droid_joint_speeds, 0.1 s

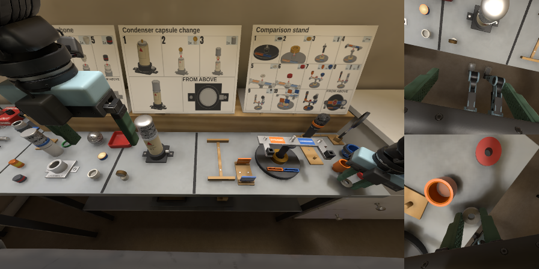R joints 129 89 -107 115 -94 79 -108, 401 -475 31, 1 1 -100, -71 -70 -1, 29. L joints 152 50 -90 124 -62 97 -104, 383 199 261, 0 0 -100, 0 -100 0, 110. Torso joints 327. Base. Head 1 49. Camera 218 1 464, 66 1 -75, 2 -100 0

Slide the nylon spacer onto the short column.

[0.19, 0.10, 0.38, 0.64, 0.23, 0.54, 0.11, 1.00, 0.00, 0.00, 0.00, -0.01, 0.00, 0.00, 0.00, 0.00, 0.000, 0.000, 0.000, 0.00, 0.00, 0.00]
